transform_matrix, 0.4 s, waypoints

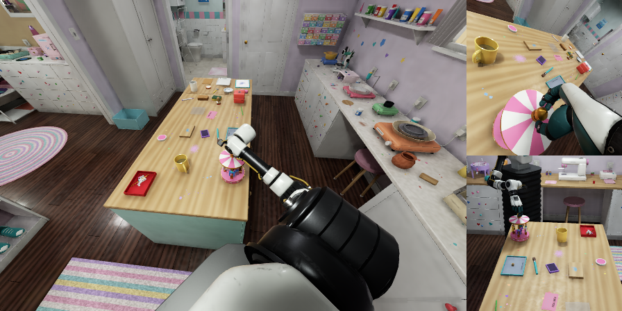R 479 -466 202, -1 -1 -100, 93 -37 0, 29, tips 14 25 124, 24 70 125, 6 68 124, -10 43 57, -22 41 51. Base. Head -44 47. Camera 48 -58 803, 50 -47 -73, -69 -72 0
matrix: 0.368 0.930 -0.008 0.479 0.930 -0.368 -0.010 -0.466 -0.012 -0.004 -1.000 0.202; gripper: 0.029; thumb: 0.014 0.025 0.124; index: 0.024 0.070 0.125; middle: 0.006 0.068 0.124; ring: -0.010 0.043 0.057; little: -0.022 0.041 0.051
base: 0.000 0.000 0.000
head: -0.762 0.813

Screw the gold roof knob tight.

matrix: -0.349 0.937 -0.007 0.480 0.937 0.349 -0.002 -0.465 0.000 -0.007 -1.000 0.202; gripper: 0.031; thumb: 0.015 0.024 0.124; index: 0.024 0.069 0.125; middle: 0.006 0.070 0.125; ring: -0.010 0.042 0.064; little: -0.021 0.040 0.056
head: -0.752 0.809
